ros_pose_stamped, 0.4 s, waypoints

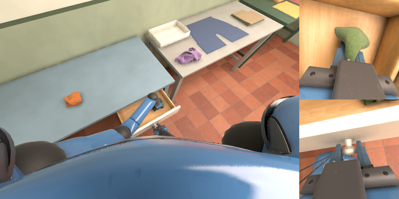R 283 -73 702, 58 28 -76, 43 -90 0, 35. L 461 -118 701, 13 -27 -96, -91 -42 0, 22. Base. Camera 93 -5 1581, 44 -4 -90, -9 -100 0
right_pose: {position: {x: 0.2834, y: -0.0729, z: 0.7020}, orientation: {x: -0.917, y: -0.204, z: -0.334, w: 0.077}}
right_gripper: {position: 0.0355}
left_pose: {position: {x: 0.4609, y: -0.1180, z: 0.7010}, orientation: {x: 0.834, y: -0.531, z: 0.126, w: 0.079}}
left_gripper: {position: 0.0215}
base: {forward: 0.0000, left: 0.0000, turn_left: 0.000}

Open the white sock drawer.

right_pose: {position: {x: 0.2826, y: -0.0752, z: 0.7017}, orientation: {x: -0.917, y: -0.205, z: -0.334, w: 0.076}}
right_gripper: {position: 0.0000}
left_pose: {position: {x: 0.4651, y: -0.1260, z: 0.6859}, orientation: {x: 0.833, y: -0.532, z: 0.126, w: 0.079}}
left_gripper: {position: 0.0615}
